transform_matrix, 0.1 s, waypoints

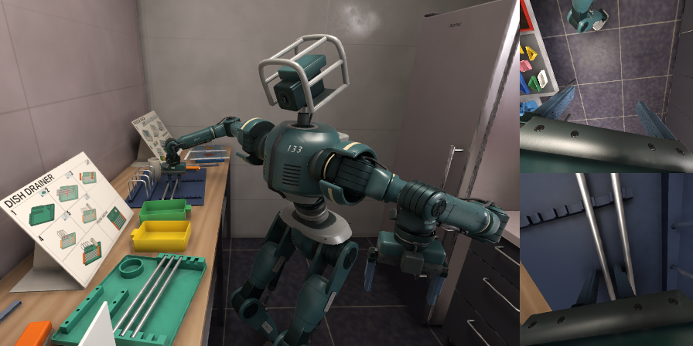R 228 -623 26, 0 0 -100, 86 -51 0, 28. L 197 460 172, 0 0 -100, -57 82 0, 110. Base. Camera 728 644 604, -59 -72 -35, -78 62 3
right matrix: 0.507 0.862 0.001 0.228 0.862 -0.507 0.001 -0.623 0.001 0.001 -1.000 0.026; gripper: 0.028
left matrix: -0.822 -0.570 -0.001 0.197 -0.570 0.822 -0.004 0.460 0.003 -0.003 -1.000 0.172; gripper: 0.110
base: 0.000 0.000 0.000

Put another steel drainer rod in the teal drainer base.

right matrix: 0.509 0.861 0.001 0.228 0.861 -0.509 -0.006 -0.622 -0.005 0.004 -1.000 0.026; gripper: 0.000
left matrix: -0.821 -0.570 -0.001 0.196 -0.570 0.821 -0.004 0.460 0.003 -0.003 -1.000 0.172
base: 0.000 0.000 0.001
